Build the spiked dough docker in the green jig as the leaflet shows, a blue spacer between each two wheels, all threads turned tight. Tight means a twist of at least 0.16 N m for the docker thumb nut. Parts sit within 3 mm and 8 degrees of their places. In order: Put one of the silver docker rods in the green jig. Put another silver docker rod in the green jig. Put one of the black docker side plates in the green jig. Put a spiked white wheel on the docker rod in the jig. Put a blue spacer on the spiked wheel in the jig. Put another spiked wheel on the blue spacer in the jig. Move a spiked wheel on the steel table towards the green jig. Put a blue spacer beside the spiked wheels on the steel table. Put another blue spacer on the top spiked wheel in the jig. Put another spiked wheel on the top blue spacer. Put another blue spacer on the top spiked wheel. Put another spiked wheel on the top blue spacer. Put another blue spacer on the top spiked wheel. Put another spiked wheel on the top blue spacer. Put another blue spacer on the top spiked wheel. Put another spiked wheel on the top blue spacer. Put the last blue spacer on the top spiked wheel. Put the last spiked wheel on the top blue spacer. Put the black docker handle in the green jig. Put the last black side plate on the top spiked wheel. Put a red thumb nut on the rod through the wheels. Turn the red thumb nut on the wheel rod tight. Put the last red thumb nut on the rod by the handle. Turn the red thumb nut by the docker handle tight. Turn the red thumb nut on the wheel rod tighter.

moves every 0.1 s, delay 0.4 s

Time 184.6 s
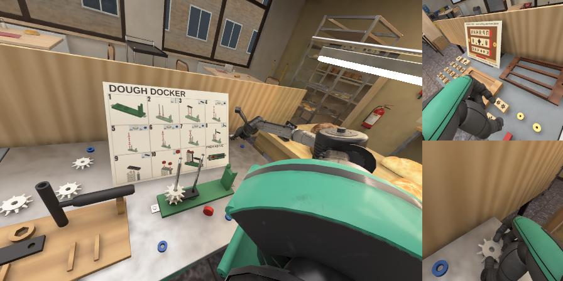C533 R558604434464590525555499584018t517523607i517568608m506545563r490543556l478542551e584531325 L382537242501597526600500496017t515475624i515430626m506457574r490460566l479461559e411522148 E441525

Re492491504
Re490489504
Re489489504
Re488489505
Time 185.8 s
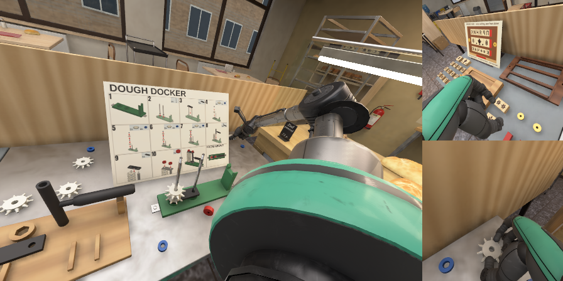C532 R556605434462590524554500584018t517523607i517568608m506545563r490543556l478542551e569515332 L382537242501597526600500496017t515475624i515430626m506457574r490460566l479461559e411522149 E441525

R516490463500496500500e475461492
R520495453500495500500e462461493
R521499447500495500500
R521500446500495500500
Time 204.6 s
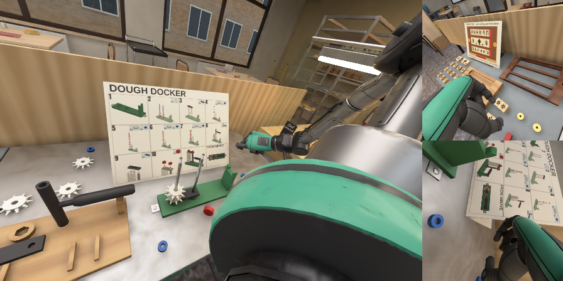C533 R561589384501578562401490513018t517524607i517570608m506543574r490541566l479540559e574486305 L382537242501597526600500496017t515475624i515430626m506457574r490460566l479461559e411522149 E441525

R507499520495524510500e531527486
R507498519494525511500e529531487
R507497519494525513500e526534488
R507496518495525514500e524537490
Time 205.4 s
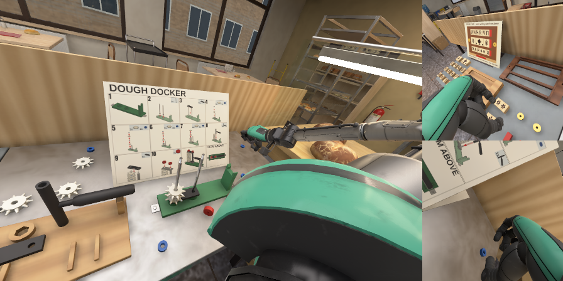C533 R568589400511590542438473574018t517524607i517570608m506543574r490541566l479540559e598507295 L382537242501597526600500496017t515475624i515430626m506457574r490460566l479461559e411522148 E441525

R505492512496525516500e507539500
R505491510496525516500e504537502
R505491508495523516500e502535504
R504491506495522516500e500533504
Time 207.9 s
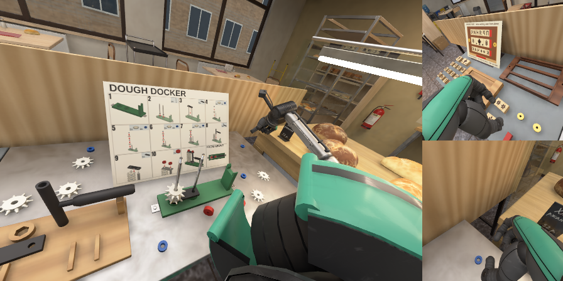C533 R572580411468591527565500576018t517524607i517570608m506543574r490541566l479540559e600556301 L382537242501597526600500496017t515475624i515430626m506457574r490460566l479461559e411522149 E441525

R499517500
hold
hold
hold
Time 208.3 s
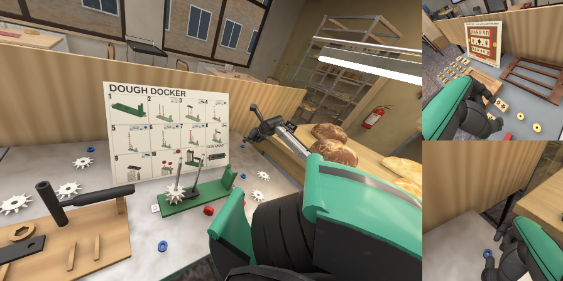C533 R569597413466591525560501580018t517524607i517570608m506543574r490541566l479540559e599560301 L382537242501597526600500496017t515475624i515430626m506457574r490460566l479461559e411522148 E441525

R501507505
R502515509
R502518507
R501515502
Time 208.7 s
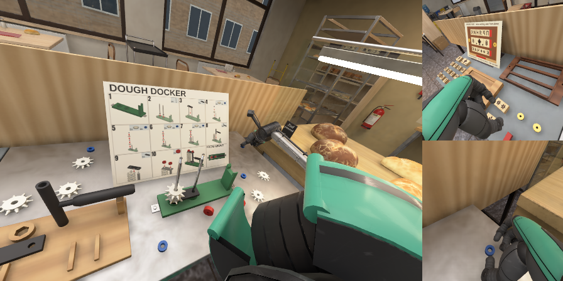C533 R569599414466590526560500580018t517524607i517570608m506543574r490541566l479540559e599560301 L382537242501597526600500496017t515475624i515430626m506457574r490460566l479461559e411522149 E441525

R500508500
hold
hold
Rt501503500i501497500
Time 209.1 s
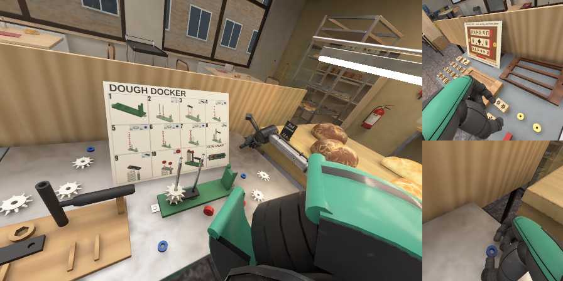C533 R569606416466590526560500580018t517524607i517570608m506543574r490541566l479540559e598560302 L382537242501597526600500496017t515475624i515430626m506457574r490460566l479461559e411522148 E441525

Rt501509500i501492500
Rt501506500i500498500
Rt500502499i500498499m500500499r500500499l500500499
Rt500499500i500496500m500500501r500499500l500499500
Rt500501500m500500501
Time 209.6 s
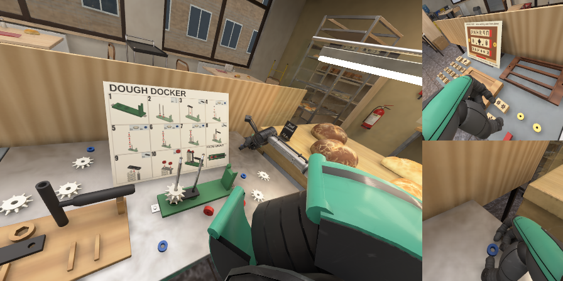C533 R569607416466590526560500580015t517525607i517568608m506543574r490541566l479540559e598560303 L382537242501597526600500496017t515475624i515430626m506457574r490460566l479461559e411522149 E441525

Rt500503500i500496500r500500501
Rt500502500i500499500
Rt500502499i500498499m500500499r500500499
Rt500504498i501495498m500500497r500500497l501501498
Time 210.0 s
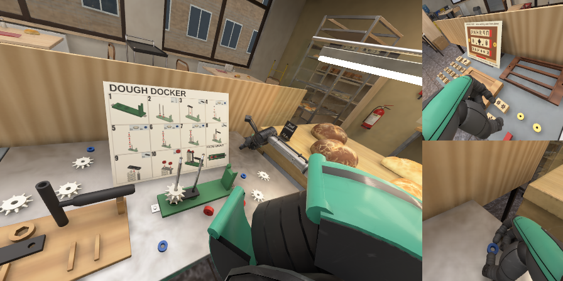C533 R569607416466590526560500580009t517530606i518563608m506543574r490540566l478539559e598560303 L382537242501597526600500496017t515475624i515430626m506457574r490460566l479461559e411522149 E441525

R500499500i501495497l501501497
R500491500t500505498i501494498m500500497r500500497
R499481498m500500497r500500497l501500498e501499499
R496474490500498500500m500500497l500500498e504499493
R493471481499495499500t501503498i501496498m500500497r500500497l500500498e507498487
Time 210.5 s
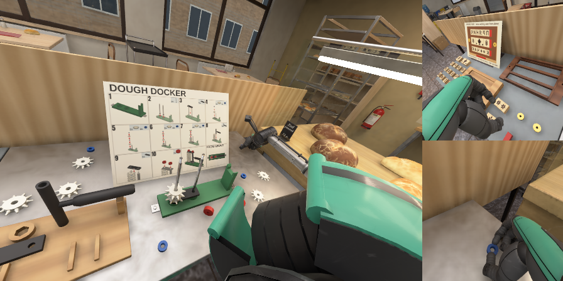C533 R569607416466590526560500580007t517531607i518562608m507543572r490540564l479539558e598560303 L382537242501597526600500496017t515475624i515430626m506457574r490460566l479461559e411522149 E441525

R490469473499492499500m500500497l500500498e509497482
R487466467499491499500r499501498l500501498e510499477
R487465464500491499500t500504498i501495497m500501498
R486465464499490499500m500501498r500501499l500501499
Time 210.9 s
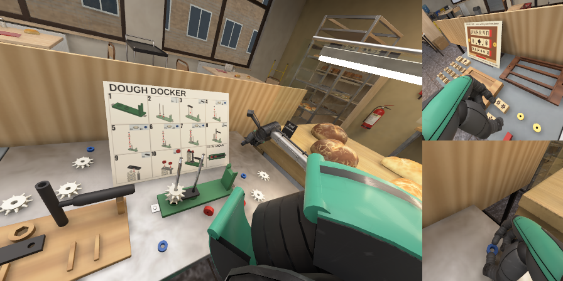C533 R568597412466591524558500582007t518531607i518562608m507543568r491540561l479540555e600559300 L382537242501597526600500496017t515475624i515430626m506457574r490460566l479461559e411522148 E441525

R486464464499490500500t500505498i501494497m500501498r500501498l500501498
R486464464499490500500m500501498
R486464464499490499500r500501498e504499486
R486465464499490499500m500500499r500501499e502501490
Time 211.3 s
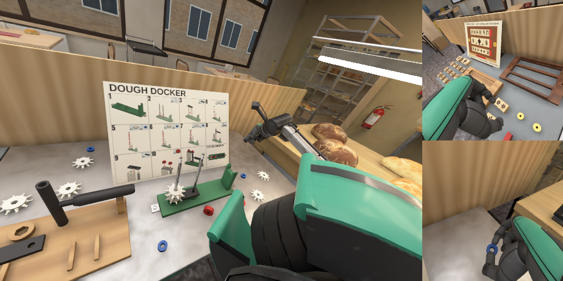C533 R562582397465591520547499588007t518531607i518562608m507544565r490541559l478541553e604558291 L382537242501597526600500496017t515475624i515430626m506457574r490460566l479461559e411522149 E441525

R486465464499490500500
R486465463498490499500
R486464464499490499500
R487466466499491500500e498503505
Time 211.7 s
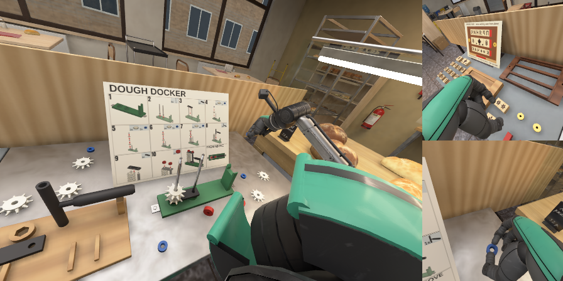C533 R556568382463592515534499594008t518531607i518561608m507545563r490542556l478541551e605558284 L382537242501597526600500496017t515475624i515430626m506457574r490460566l479461559e411522149 E441525

R489472471499492500500e494512512
R491478478499493500500e494508514
R494485485499495500500
R496491490499497500500
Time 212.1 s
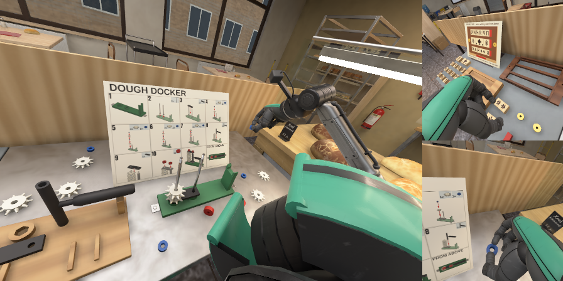C533 R550553367463593509522499598008t518531607i518561608m507545563r490542556l478541551e606557283 L382536242501597526600500496017t515475624i515430626m506457574r490460566l479461559e411522149 E441525

R498494495
Rt499503498i500496498
Rt499502498m500499502r500500501l501500501
Rm500499503r500500502l501499502
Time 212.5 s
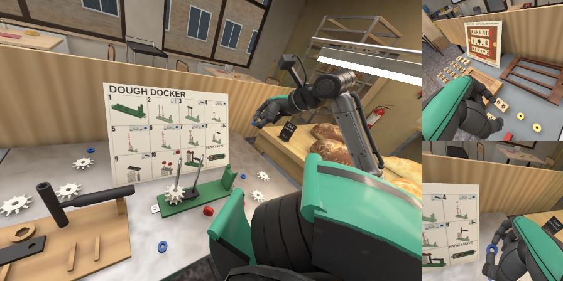C532 R547547360463593506515500599008t518531607i518561608m507545563r490542556l478541551e604560286 L382537242501597526600500496017t515475624i515430626m506457574r490460566l479461559e411522149 E441525

R499500500m500499503r500499503
Ri501496499m500500502l500499502
R498500501 B500500499
R497500502500499500500 B499501497
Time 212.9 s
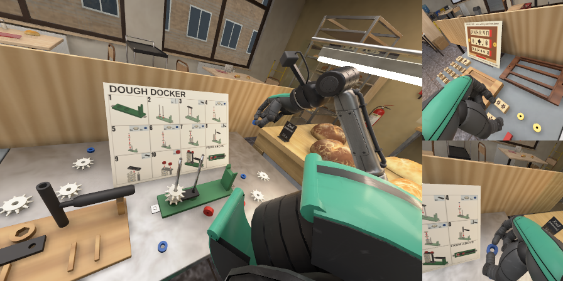C532 R547546359463593506514500599007t518531607i518562608m507544565r490542557l479541552e604559286 L382537242501597526600500496017t515475624i515430626m506457574r490460566l479461559e411522148 E441525

R497500502 B499501496
R496499501500499500500 B499501496
R494499502 B499501495
R493500504500499500500 B498502494
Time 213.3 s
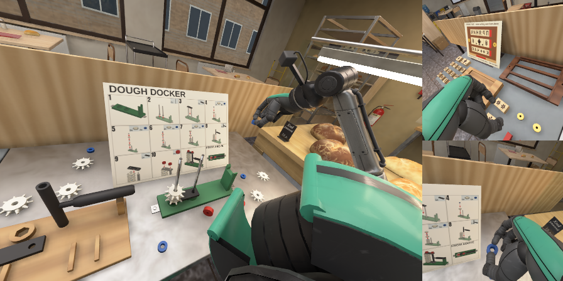C533 R546546360463593505514500599007t518531607i518562609m507544567r490541560l479540554e604559287 L382537242501597526600500496017t515475624i515430626m506457574r490460566l479461559e411522148 E441525

R493500504500499500500 B498502493
R491499503500498500500 B498502492
R490499504500498500500 B498502491
R489500505500498500500 B498503490
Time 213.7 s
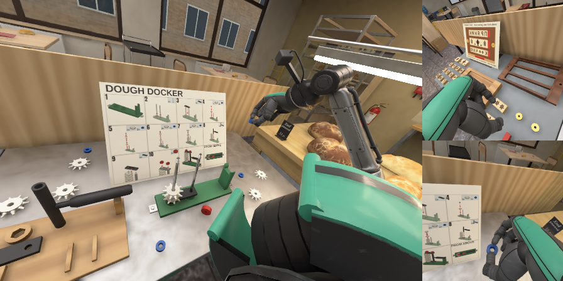C533 R544546361463593505513500599007t518531607i518562609m507544567r490541560l478540554e604558289 L382537242501597526600500496017t515475624i515430626m506457574r490460566l479461559e411522148 E441525

R488500505500498500500 B498503489
R487500504500498500500 B497503489
R486500505501497500500e496497512 B497503488
R485500506e497497513 B497503487
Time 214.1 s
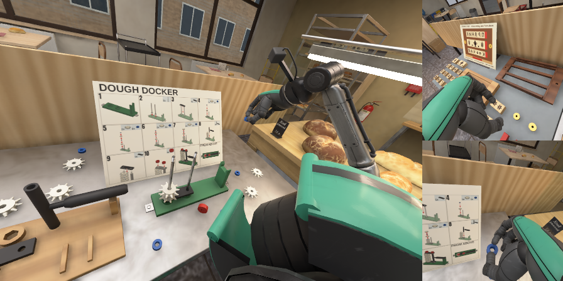C533 R540546363463593503510500600007t518531607i518562609m507544567r490541560l478540554e604556292 L382537242501597526600500496017t515475624i515430626m506457574r490460566l479461559e411522148 E441525

R483500506500497501500e496496513 B496504486
R482499506500497501500e496494513 B496504485
R483499505500497500500e495494514 B496504484
R481499505500497500500 B496504483
